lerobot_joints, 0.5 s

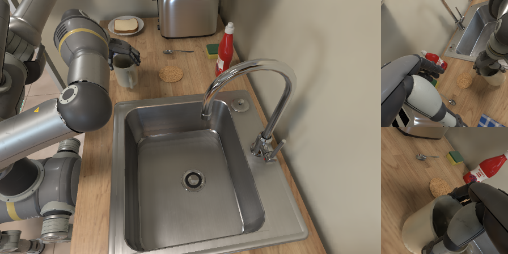R joints 146 5 -87 110 -105 85 -93, 562 157 1025, 0 0 -100, 93 35 0, 73, tips 13 -4 104, 18 81 106, 3 82 106, -11 79 102, -23 78 91. L joints 158 65 -54 102 113 -113 22, 500 293 1274, 0 0 -100, -87 50 0, 81, tips 13 10 103, 18 -89 104, 3 -89 105, -11 -90 102, -24 -88 86. Torso joints 112. Camera 672 -507 1541, 12 58 -81, 99 -16 3
{"right_j1.pos": 146.5, "right_j2.pos": 4.8, "right_j3.pos": -86.5, "right_j4.pos": 109.9, "right_j5.pos": -105.5, "right_j6.pos": 84.8, "right_j7.pos": -92.9, "right_grip.pos": 90, "right_thumb_x.pos": 13.0, "right_thumb_y.pos": -4.0, "right_thumb_z.pos": 104.2, "right_index_x.pos": 18.3, "right_index_y.pos": 81.1, "right_index_z.pos": 105.7, "right_middle_x.pos": 3.3, "right_middle_y.pos": 81.6, "right_middle_z.pos": 105.7, "right_ring_x.pos": -11.2, "right_ring_y.pos": 79.1, "right_ring_z.pos": 102.0, "right_little_x.pos": -22.9, "right_little_y.pos": 77.7, "right_little_z.pos": 90.7, "left_j1.pos": 158.2, "left_j2.pos": 65.2, "left_j3.pos": -53.7, "left_j4.pos": 101.7, "left_j5.pos": 113.4, "left_j6.pos": -113.1, "left_j7.pos": 21.9, "left_grip.pos": 100, "left_thumb_x.pos": 12.6, "left_thumb_y.pos": 10.3, "left_thumb_z.pos": 103.3, "left_index_x.pos": 17.7, "left_index_y.pos": -89.0, "left_index_z.pos": 104.3, "left_middle_x.pos": 3.4, "left_middle_y.pos": -89.5, "left_middle_z.pos": 105.3, "left_ring_x.pos": -10.6, "left_ring_y.pos": -90.1, "left_ring_z.pos": 102.1, "left_little_x.pos": -23.6, "left_little_y.pos": -87.9, "left_little_z.pos": 85.7, "t1.pos": 111.8}

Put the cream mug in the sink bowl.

{"right_j1.pos": 143.6, "right_j2.pos": 25.8, "right_j3.pos": -86.7, "right_j4.pos": 117.1, "right_j5.pos": -105.2, "right_j6.pos": 80.2, "right_j7.pos": -107.1, "right_grip.pos": 72, "right_thumb_x.pos": 11.8, "right_thumb_y.pos": 21.4, "right_thumb_z.pos": 106.0, "right_index_x.pos": 17.2, "right_index_y.pos": 66.7, "right_index_z.pos": 107.4, "right_middle_x.pos": 3.3, "right_middle_y.pos": 71.9, "right_middle_z.pos": 105.3, "right_ring_x.pos": -10.5, "right_ring_y.pos": 74.5, "right_ring_z.pos": 102.3, "right_little_x.pos": -23.4, "right_little_y.pos": 79.7, "right_little_z.pos": 89.4, "left_j1.pos": 158.3, "left_j2.pos": 65.1, "left_j3.pos": -53.7, "left_j4.pos": 101.7, "left_j5.pos": 113.4, "left_j6.pos": -113.2, "left_j7.pos": 22.0, "left_grip.pos": 100, "left_thumb_x.pos": 12.6, "left_thumb_y.pos": 10.3, "left_thumb_z.pos": 103.3, "left_index_x.pos": 17.7, "left_index_y.pos": -89.0, "left_index_z.pos": 104.3, "left_middle_x.pos": 3.4, "left_middle_y.pos": -89.5, "left_middle_z.pos": 105.3, "left_ring_x.pos": -10.6, "left_ring_y.pos": -90.1, "left_ring_z.pos": 102.1, "left_little_x.pos": -23.6, "left_little_y.pos": -87.9, "left_little_z.pos": 85.7, "t1.pos": 111.6}
